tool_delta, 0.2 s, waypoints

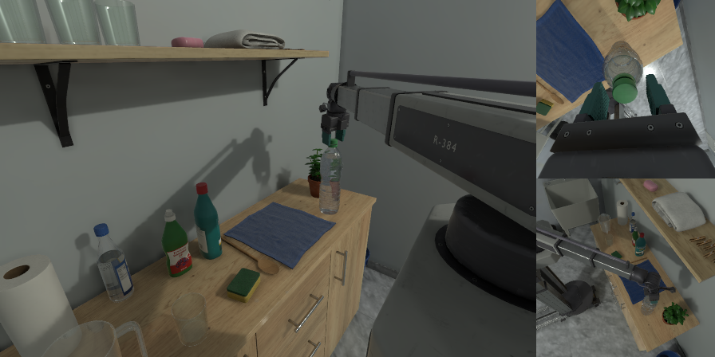R 247 281 1039, 0 98 18, 87 -9 49, 59. Base. Camera 608, -1 39 92, 100 4 0

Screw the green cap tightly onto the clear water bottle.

R470469444468558495500 B500500500
